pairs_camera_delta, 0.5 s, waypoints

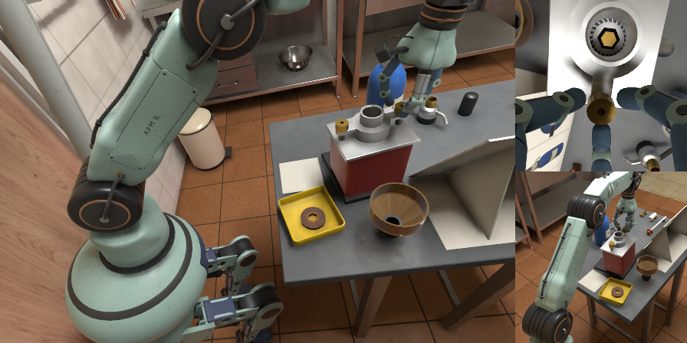R 290 -135 551, 1 69 73, 22 -71 67, 32, tips 0 -24 146, 21 12 146, -21 12 147. Base. Camera 583, -20 -65 -73

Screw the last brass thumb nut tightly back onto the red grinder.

position x=+1 y=+2 z=+3 rotation rx=-0.9 ry=-43.8 rz=-46.3 grip=-1 thumb thumb_x=+0 thumb_y=+1 thumb_z=+0 index index_x=+0 index_y=+0 index_z=+0 middle middle_x=+0 middle_y=+0 middle_z=+0 | base forward=+0 left=+0 turn_left=+0.0
